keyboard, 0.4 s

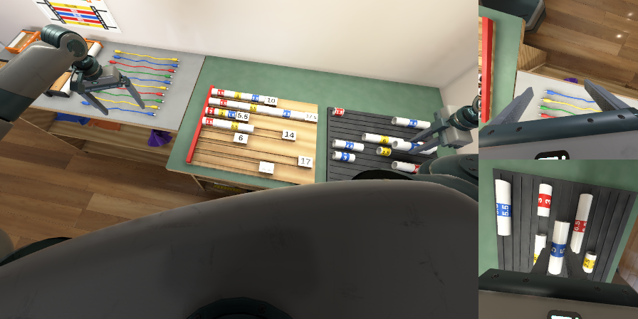R 668 640 316, 1 100 0, -19 0 -98, 32. L -446 586 455, 0 100 0, -98 0 -21, 128. Base. Head -12 68. Camera 1534, 0 93 38, 100 0 0

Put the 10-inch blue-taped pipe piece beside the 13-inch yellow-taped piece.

R> a94 f1 w19 x10
